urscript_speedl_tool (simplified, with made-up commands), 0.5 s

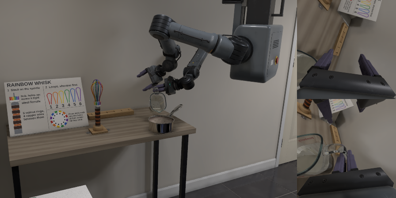R 49 421 1767, -90 29 31, -10 -85 52, 10. L -29 363 1694, -72 57 39, -39 -80 45, 80. Base. Camera 617, 0 26 96, 100 -2 0

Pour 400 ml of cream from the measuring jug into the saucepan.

right: speedl(in_tool([-0.068, -0.019, 0.047, 0.41, -0.02, 0.58]), a=5)
right: rq_move(254)
left: speedl(in_tool([0.000, 0.000, 0.000, 0.00, 0.00, 0.00]), a=5)
left: rq_move(38)
set_base([0.000, 0.000, 0.000])
